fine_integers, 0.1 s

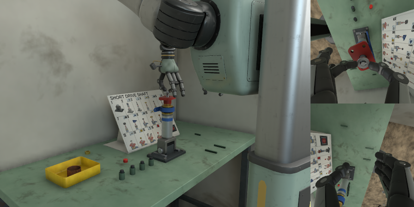R 457 -309 279, 0 0 -100, -85 -53 0, 63, tips 0 -41 144, 23 40 146, 0 40 146, -23 39 147. L 448 -10 298, 1 -1 -100, 100 3 0, 23, tips 0 23 129, 23 -78 145, 0 -18 131, -23 -77 145. Base. Camera -437 635 423, 83 -54 -16, -55 -84 0
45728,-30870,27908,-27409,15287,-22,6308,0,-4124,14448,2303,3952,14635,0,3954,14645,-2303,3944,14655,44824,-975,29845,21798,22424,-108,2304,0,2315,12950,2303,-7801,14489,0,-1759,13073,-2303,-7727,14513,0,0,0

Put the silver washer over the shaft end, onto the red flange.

45709,-30865,27917,-27412,15289,-26,6374,0,-4165,14450,2303,3988,14637,0,3991,14647,-2303,3981,14658,44767,-986,29772,21797,22433,-108,833,0,1883,12748,2303,-7764,14505,0,-997,12761,-2303,-7808,14502,2,-2,-2
